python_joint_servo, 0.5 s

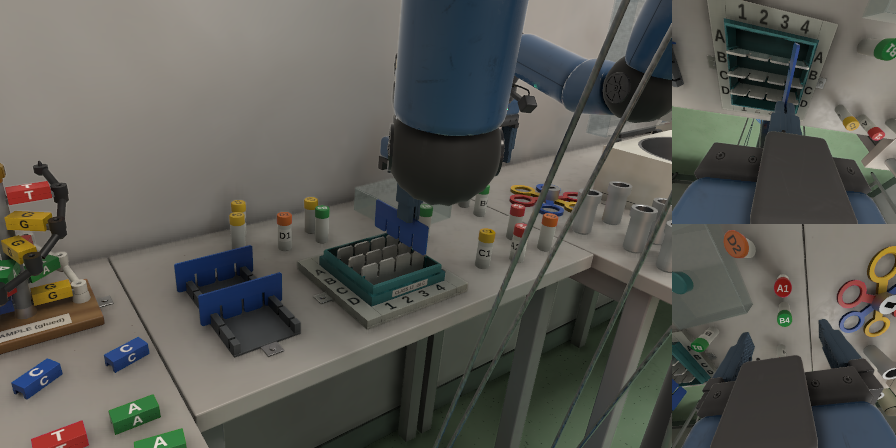R joints 14 8 92 0 -100 -14, 477 -313 124, 0 0 -100, 0 -100 0, 94. L joints -38 -1 103 0 -101 38, 354 2 121, 0 0 -100, 0 -100 0, 2. Torso joints 819. Base. Camera -217 525 452, 75 -51 -42, -55 -84 3
right.servo_j([0.241, 0.147, 1.597, 0.000, -1.745, -0.241])
right.gripper.move(0.094)
left.servo_j([-0.661, -0.024, 1.791, 0.002, -1.767, 0.661])
left.gripper.move(0.002)
torso.move(0.819)
base.move(0.000, 0.000, 0.000)

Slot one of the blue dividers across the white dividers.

left.servo_j([-0.660, -0.026, 1.752, 0.002, -1.725, 0.658])
left.gripper.move(0.000)
